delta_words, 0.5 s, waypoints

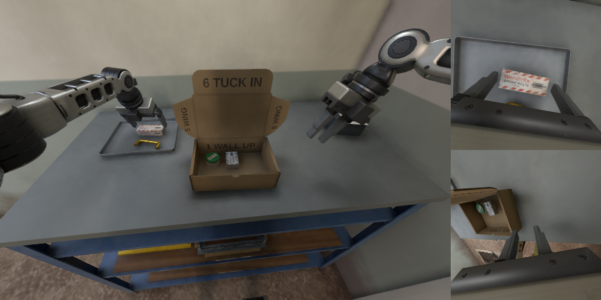R 242 259 342, -42 91 -2, 91 42 4, 32. L -298 357 543, 1 93 36, 100 0 -1, 110. Base. Camera 404, 0 67 74, 100 0 0

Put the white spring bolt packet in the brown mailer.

R right 0 L down 21 B500500500
